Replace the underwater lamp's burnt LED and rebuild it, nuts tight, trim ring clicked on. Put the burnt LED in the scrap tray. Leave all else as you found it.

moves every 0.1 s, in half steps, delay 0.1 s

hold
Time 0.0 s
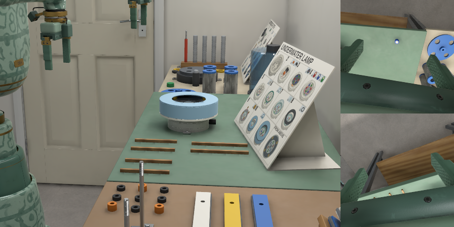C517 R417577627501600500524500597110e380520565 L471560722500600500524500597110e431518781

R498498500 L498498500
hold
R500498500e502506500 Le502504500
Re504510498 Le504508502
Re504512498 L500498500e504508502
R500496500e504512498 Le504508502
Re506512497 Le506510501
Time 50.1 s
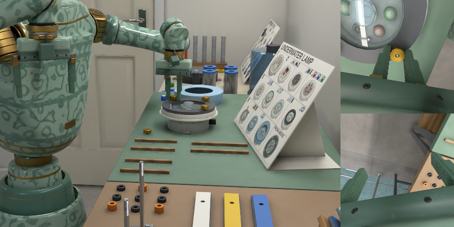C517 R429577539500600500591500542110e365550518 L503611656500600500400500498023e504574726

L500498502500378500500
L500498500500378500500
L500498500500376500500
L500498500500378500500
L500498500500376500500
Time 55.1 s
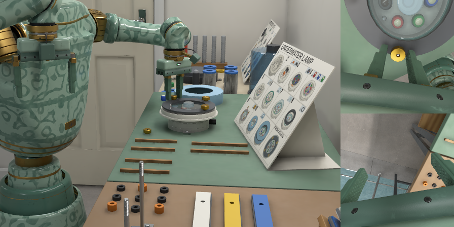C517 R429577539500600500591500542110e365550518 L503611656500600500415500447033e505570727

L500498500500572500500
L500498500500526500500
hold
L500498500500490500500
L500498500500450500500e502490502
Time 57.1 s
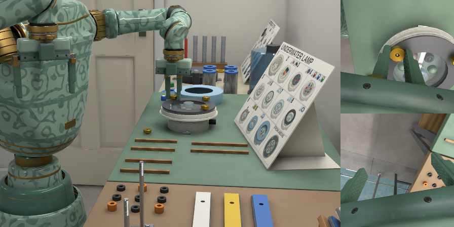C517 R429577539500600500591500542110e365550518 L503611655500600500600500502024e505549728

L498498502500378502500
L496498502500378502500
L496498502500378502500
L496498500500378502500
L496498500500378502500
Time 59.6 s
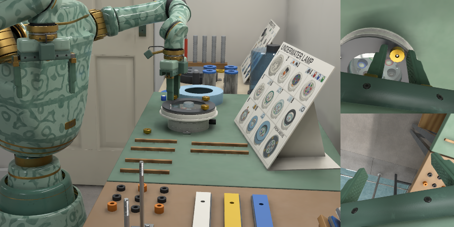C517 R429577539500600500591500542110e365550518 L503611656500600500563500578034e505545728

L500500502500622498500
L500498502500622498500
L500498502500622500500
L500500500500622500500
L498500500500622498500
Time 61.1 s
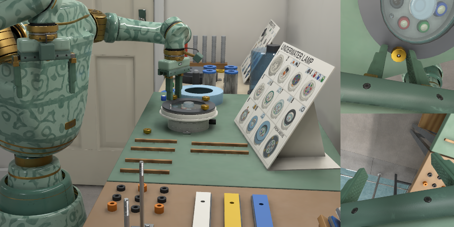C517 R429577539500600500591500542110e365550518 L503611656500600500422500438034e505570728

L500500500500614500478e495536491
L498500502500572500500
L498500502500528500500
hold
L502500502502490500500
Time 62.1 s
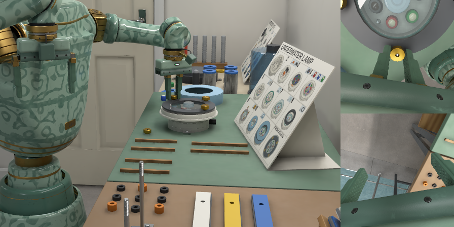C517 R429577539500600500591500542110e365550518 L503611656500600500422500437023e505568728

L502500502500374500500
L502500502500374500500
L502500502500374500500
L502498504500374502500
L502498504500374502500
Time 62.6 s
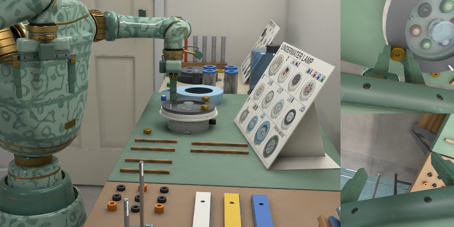C517 R429577539500600500591500542110e365550518 L503611655500600500523500403023e505559729

L502498504500374500500
R500498502 L502498504502374500500
L502498504502374500500
L500498504502374500500
L500498504500374502500e498474500
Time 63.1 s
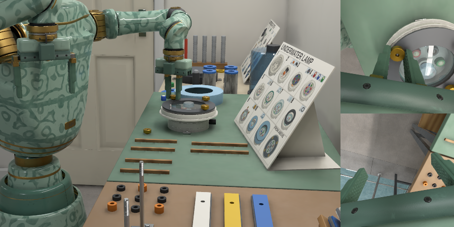C517 R429577539500600500591500542110e366550518 L503611655500600499598500478023e505551728

L500498504500374502500
L498498504500374502500
L498498504500374502500
L498498504500374502500
L498498502500376502500
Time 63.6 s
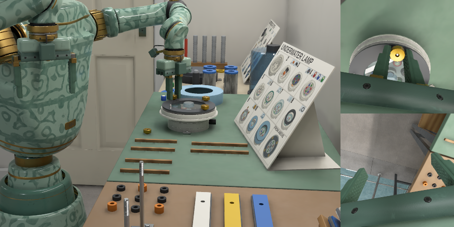C517 R429577539500600500591500542110e366550518 L503611656501600500562500579023e505543728

L496498502500374502500
L496498502500374502500
L496498500500376502500
L496498500500384502510
L496498500498424502500
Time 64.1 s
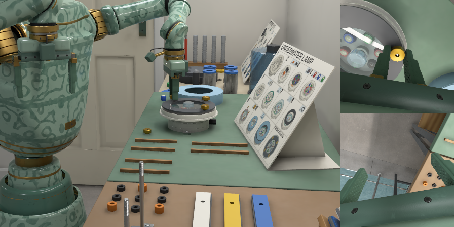C517 R429577539500600500591500542110e366550518 L504611656501600500457500590023e503535726

L498498500498468500500
hold
L500500500500508500500
L500500500500550500500
L500498500500594500500
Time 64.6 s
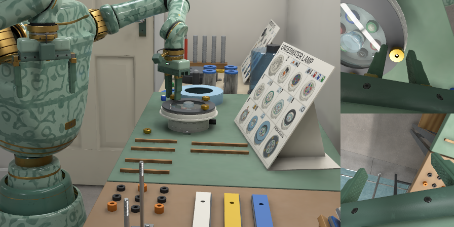C517 R429577539500600500591500542110e366550518 L503611656500600500443500582033e503535726

L500498502500616500500
L500500502500622498500
L500500502500624498500
L500500502500622500500
L500500500500622500500
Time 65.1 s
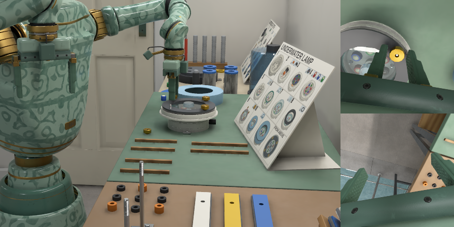C517 R429577539500600500591500542110e366550518 L503610656500600500544500590033e504543728

L500500500500622498500
L500500500500622498500
L498500502500622500500
L498500502500622500500
L500500502500622498500
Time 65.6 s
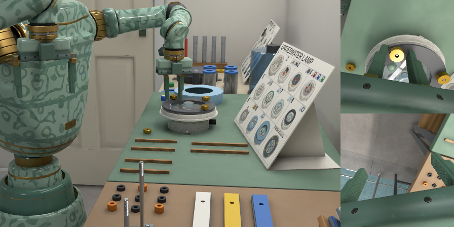C517 R429577539500600500591500542110e366550518 L503611656499600500600501500033e505551729

L500498500500624498500
L500498500500622498500
L498500500500622500500
L498500502502622500500e501536494
L500500500500622498500
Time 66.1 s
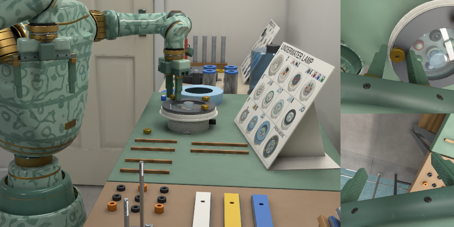C517 R429577539500600500591500542110e366550518 L503610656499600500543500410033e505559729

L500500500500622500500
L500500502500624500500
L500500502500622500500
L498500500500622500500
L498500500500622500500
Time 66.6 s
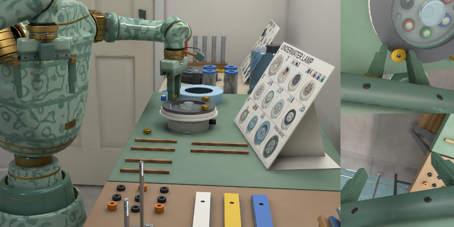C517 R429577539500600500591500542110e366550518 L503610656500600500437500422033e505568728

L500500500500622498500
L500500500500614500479
L500500500500574500500e495528494
hold
hold
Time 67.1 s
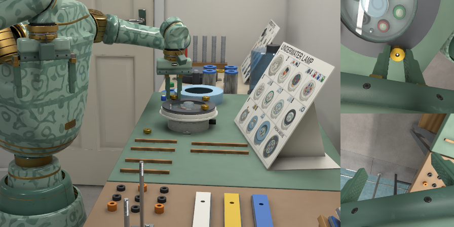C517 R429577539500600500591500542110e366550518 L503611656500600500400500499024e504574726

hold
hold
L502498502500450500500
L500498502500400500500
L502498500500376500500
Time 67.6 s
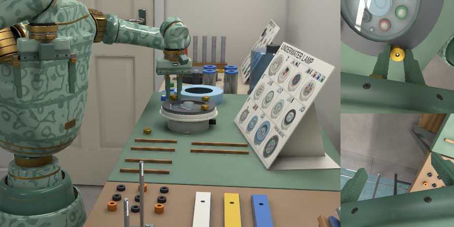C517 R429577539500600500591500542110e366550518 L503611656500600500406500467024e505571727

L502498502500372500500
L502498502500372500500
L502498502500374500500e501470508
L502498502500374500500
L504498502500374500500
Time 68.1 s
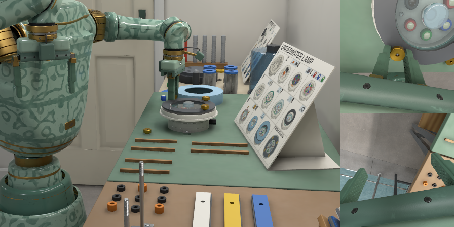C517 R429577539500600500591500542110e366550518 L503611656500600500488500401024e505563728

L502498502500372500500
L502498504502372500500
L502498504502374500500
L502498504502374500500
L502498504500374500500
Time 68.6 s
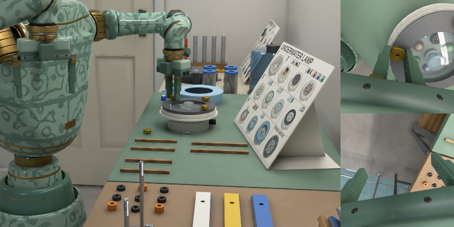C517 R429577539500600500591500542110e366550518 L503611655500600499578500438024e505556729

L500498504500374502500
L500498504500374502500
L498498504502374502500
L498498504502376502500
L498498504500374502500
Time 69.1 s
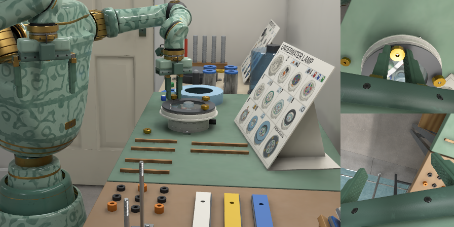C517 R429577539500600500591500542110e366550518 L503611655500600500584500554024e505546728

L496498504500374502500
L496498502500374502500
L496498502500374502500e496472496
L494498503500374502500
L494498501500374502500
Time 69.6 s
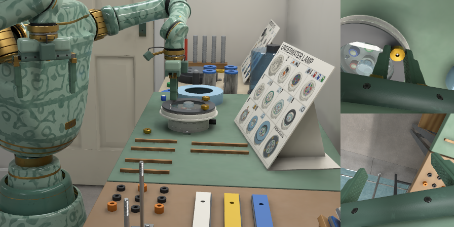C517 R429577539500600500591500542110e366550518 L504611656501600500489500599024e504538727

L494498501498382502510
L494498499498424502509
L496498498
L500498500500494500500
L500498502500506500500
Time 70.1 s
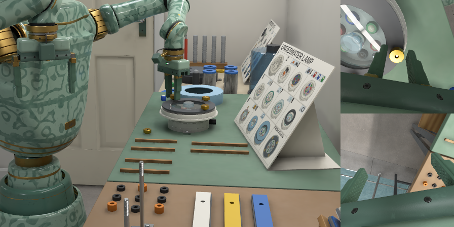C517 R429577539500600500591500542110e366550518 L503610656500600500438500578033e503533725

L500498502500548500500
L500500500500594500500
L500500500500618500500
L500500502500622498500
L500500502500622498500
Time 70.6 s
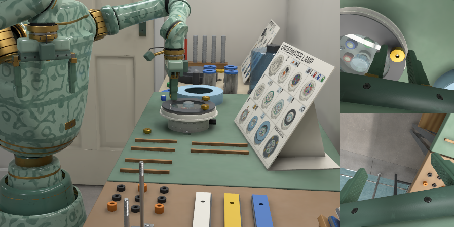C517 R429577539500600500591500542110e366550518 L503610656500600500511500599033e504539727

L500500502500624500500
L500500500500624500500
L498500500500622500500
L498500500500622500500
L500500502500622500500
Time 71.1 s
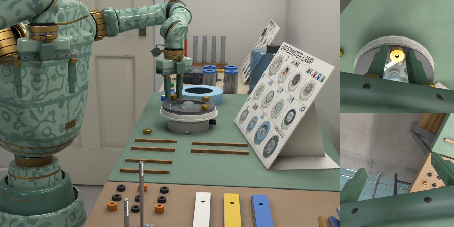C517 R429577539500600500591500542110e366550518 L503610656500600500595500533033e505548728

L500500502500622500500
L500498500500622498500
L500498500500622498500
L498500500500622500500
L498500502500622500500
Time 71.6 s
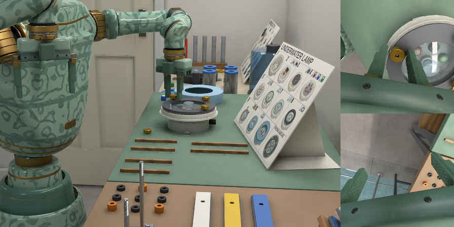C517 R429577539500600500591500542110e366550518 L503610656500600500570500429033e505555729

L500500500500622500500
L500500500500620500500
L498500500500622500500
L498500502500622498500e498540498
L500500502500622498500
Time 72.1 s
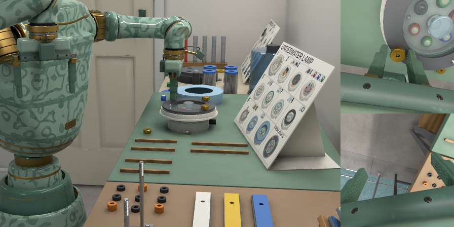C517 R429577539500600500591500542110e366550518 L503610656500600500466500406033e505564728

L500500500500622500500
L500500500500624500500
L500500500500624500500
L498500500500620500500
L498500500500622500500
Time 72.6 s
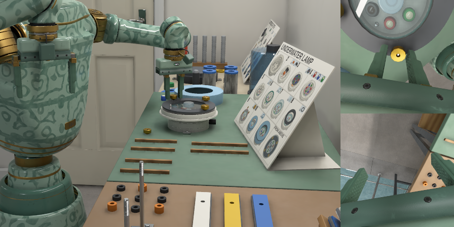C517 R429577539500600500591500542110e366550518 L503610656500600500401500489033e504573727

L500500500500616500479e493540489
L500500500500572500500
L500500502500526500500
hold
L500500502500492500500
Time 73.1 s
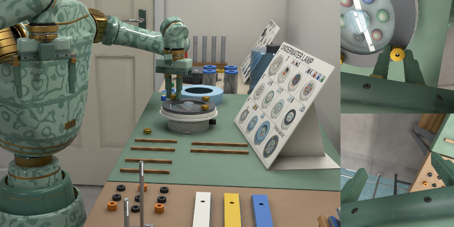C517 R429577539500600500591500542110e366550518 L503610656500600500410500543023e503578725

L500500502500450500500
L500500500500404500500
L500500500500380500500
L500500502502376500500
L500500502502376500500e505466506
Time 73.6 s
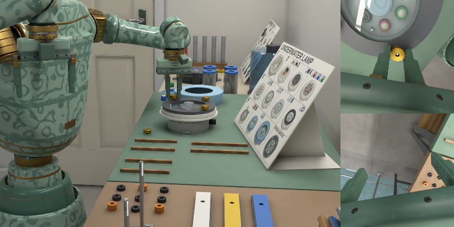C517 R429577539500600500591500542110e366550518 L503610656500600500406500467023e505571727

L500500502500374500500
L502500502500374500500
L502500502500374500500
L502500502500374500500
L502500502500376500500
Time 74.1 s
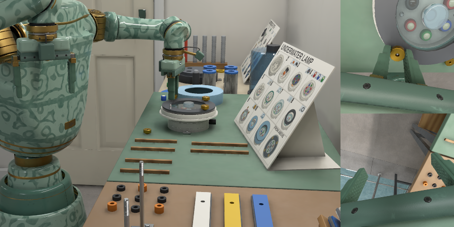C517 R429577539500600500591500542110e366550518 L503610656500600500490500400023e505562728

L502500502500376500500
L502500502500376500500
L502500504500376500500
L502498504500374500500
L500498504500374500500
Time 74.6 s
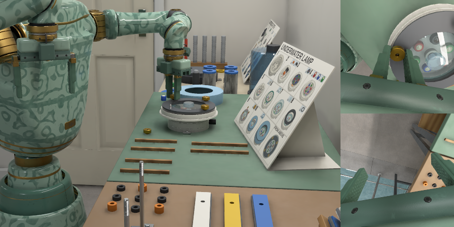C517 R429577539500600500591500542110e366550518 L503610655500600500585500447023e505553729

L500498504500376500500
L500498504500374502500
L498498504500374502500
L498498504500376502500e498478496
L498498504500376502500
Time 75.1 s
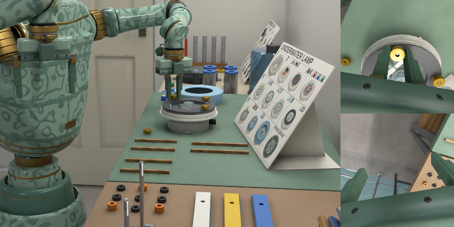C517 R429577539500600500591500542110e366550518 L503610655500600499584500554023e505546728

L496498502500376502500
L496496502500376502500
L496494502500376502500
L496494500500376502500
L496494500500374502500
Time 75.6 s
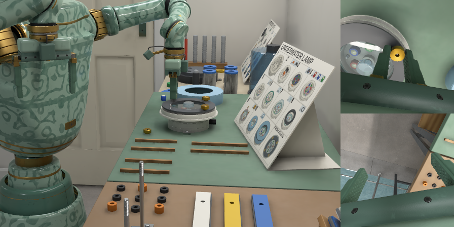C517 R429577539500600500591500542110e366550518 L503610656500600500488500599023e504538727

L496494500500384502500
L496494500500426500500
L496496498500470500500
hold
hold
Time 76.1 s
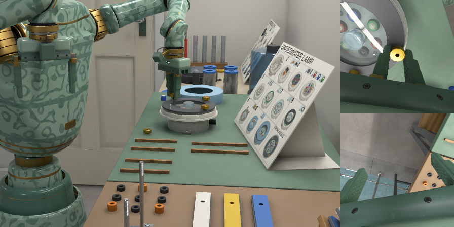C517 R429577539500600500591500542110e366550518 L503609656500600500437500578023e503533725

L496490498
L498480496498506500500
L502470482498530500500
L512464460500556500500
L526476431502580500500
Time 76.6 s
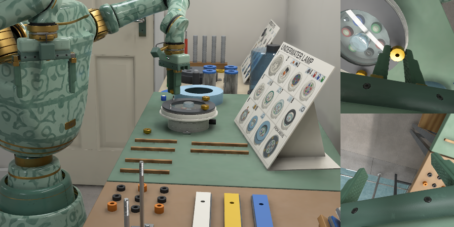C517 R429577539500600500591500542110e366550518 L504604652500600500454500589023e503531723

L537488403500594500500
L540498391498598500500
L542500387498598498500
L542500387498600498500
L542502389498600498500
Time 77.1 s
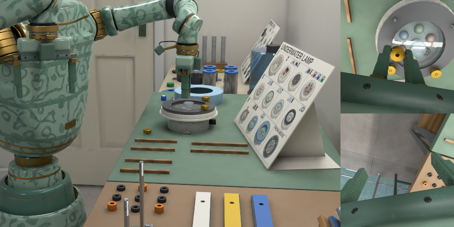C517 R429577539500600500591500542110e366550518 L515603624499600501539500592023e507540696

L537518403498600498500
L529538422498602496500
L520568447498604496500
L513592470498602498500
L507594487498588498500
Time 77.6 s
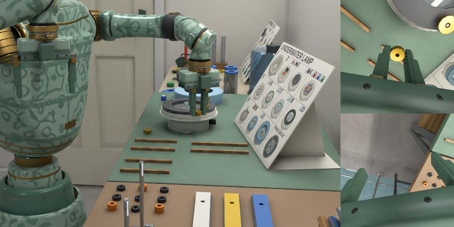C517 R429577539500600500591500542110e366550518 L521616606499600501597501524023e504558676

L504582498498570498500
L500558500498540498500
L500538502500514498500
L500518500
hold
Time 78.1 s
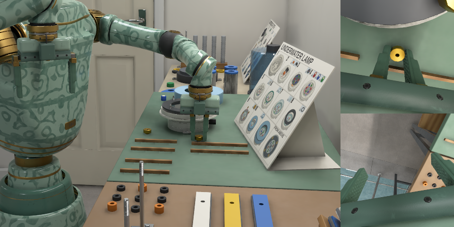C517 R429577539500600500591500542110e366550518 L522629605500600500600500491023e502568675

hold
hold
L500504502500500500515
hold
hold
hold
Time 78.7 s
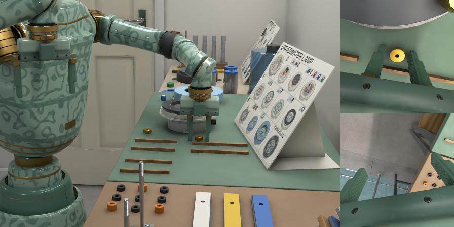C517 R429577539500600500591500542110e366550518 L522630605500600500600500490038e502569676

L498490500
L498474500
L500454502500520500500
L500436502498560500500
L501424506498592500500
L501422512500610500500
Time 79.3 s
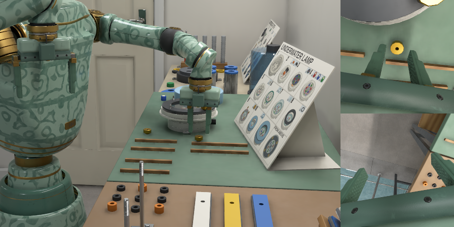C517 R429577539500600500591500542110e366550518 L522619606500600499593500463038e504564677

L502426520500616500500
L503438530500616500500
L506454550500618500500
L510476571500618500500
L514492587500616500500
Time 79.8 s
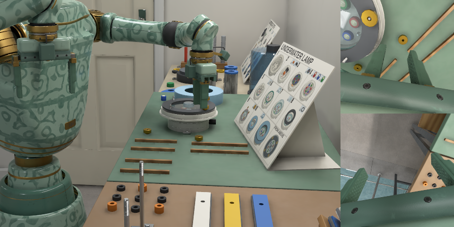C517 R429577539500600500591500542110e366550518 L523603614500600500514500401038e507563686

L514500593500616500500
L515502595500616500500
L514502593502616498500e501526580
L512502593502618500500e499512583
L512504591502616500500e495506581
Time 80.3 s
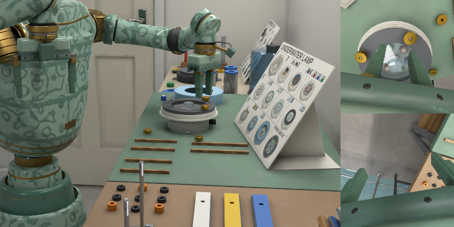C517 R429577539500600500591500542110e366550518 L527603638501600499420500441038e508570708

L511514577502610500500e491516565
L506526554502598502500
L503534530502570502500
L501538512500532500500
L498530504500508500500
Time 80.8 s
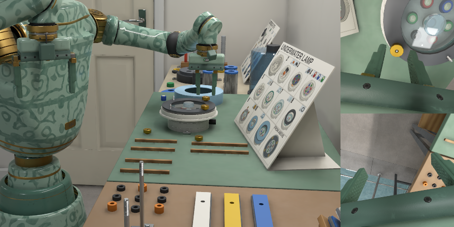C517 R429577539500600500591500542110e366550518 L530608653500600500402500519038e505578718

hold
hold
L500500500
hold
L500500500500500500474
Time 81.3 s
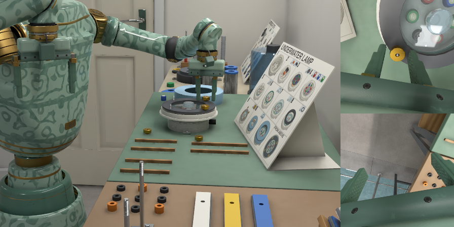C517 R429577539500600500591500542110e366550518 L530611653500600500402500520038e505579718

hold
hold
hold
L498498500500472500500
L498498500500424500500
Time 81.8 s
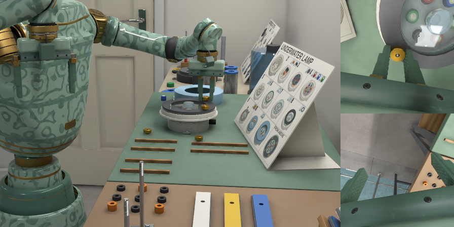C517 R429577539500600500591500542110e366550518 L529611653500600500401500513024e505579718

L498498500500392500500
L500498500500380500500
L500498500500378500500e505470508
L500498500500376500500
L502498500500376500500
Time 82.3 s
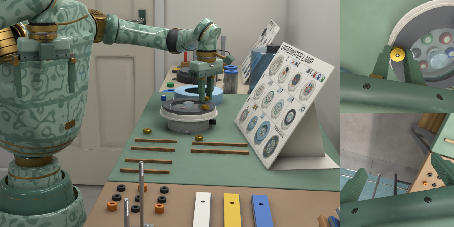C517 R429577539500600500591500542110e366550518 L529611653500600500432500427024e506572721

L502498500500378500500
L502498502500376500500
L502498502500376502500
L502498502500378502500
L502498502500378500500
